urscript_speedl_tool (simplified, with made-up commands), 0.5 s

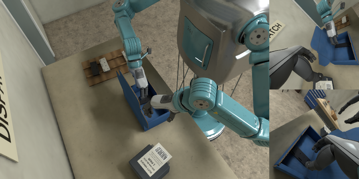R -51 815 548, -15 99 0, 32 5 -95, 47, tips 16 16 125, 21 77 125, 4 77 125. L 26 674 344, -11 99 -9, 92 6 -38, 53, tips 15 -13 124, 21 -80 126, 4 -81 125. Base. Camera 902, -8 82 56, 100 9 0

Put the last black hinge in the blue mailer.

right: speedl(in_tool([-0.015, -0.162, -0.017, 0.05, 0.07, 0.63]), a=5)
right: rq_move(129)
right: set_thumb([-0.002, -0.001, 0.000])
right: set_index([0.000, 0.000, 0.000])
right: set_middle([0.000, 0.000, 0.000])
left: speedl(in_tool([0.000, 0.000, 0.000, 0.00, 0.00, 0.00]), a=5)
left: rq_move(115)
left: set_thumb([0.000, 0.000, 0.000])
left: set_index([0.000, 0.000, 0.000])
left: set_middle([0.000, 0.000, 0.000])
set_base([0.000, 0.000, 0.000])
